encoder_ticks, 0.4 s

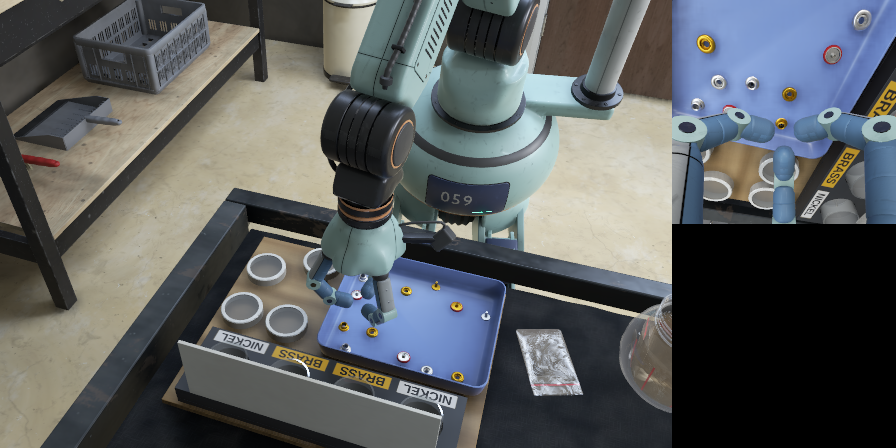R joints 18 19 105 5 44 1, 444 -142 59, 1 -1 -100, 92 -38 1, 18, tips 0 -17 132, 15 9 132, -15 8 132. Torso joints 105. Base. Camera 982 -84 668, -74 -12 -66, -16 99 0
2248,2265,3240,2107,2546,2065,18,0,-17,132,15,9,132,-15,8,132,105,0,0,2048

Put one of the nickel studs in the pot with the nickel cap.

2231,2236,3334,2110,2485,2123,19,0,-17,132,15,8,133,-15,9,132,105,0,0,2048
